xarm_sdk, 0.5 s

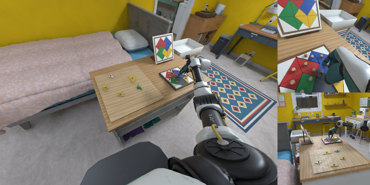R 570 -650 54, 27 29 -92, 68 -73 -3, 11, tips 15 28 125, 15 65 126, 7 44 74, -10 41 66, -22 40 59. Base. Camera 124 -37 579, 55 -27 -79, -39 -92 4
arm.set_servo_cartesian([569.9, -649.6, 54.0, -178.3, -23.3, 42.2])
arm.set_gripper_position(95)
arm.move_thumb(14.9, 28.4, 124.8)
arm.move_index(15.3, 64.6, 125.6)
arm.move_middle(6.6, 43.7, 74.2)
arm.move_ring(-9.5, 40.5, 65.6)
arm.move_little(-21.8, 39.7, 59.0)
base.move(0.0, 0.0, 0.0)

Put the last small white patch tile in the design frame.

arm.set_servo_cartesian([604.7, -549.4, 69.3, -178.2, -25.0, 45.3])
arm.set_gripper_position(107)
arm.move_thumb(15.0, 27.5, 124.8)
arm.move_index(15.2, 65.7, 125.6)
arm.move_ring(-9.5, 40.5, 65.7)
arm.move_little(-20.8, 38.7, 59.9)
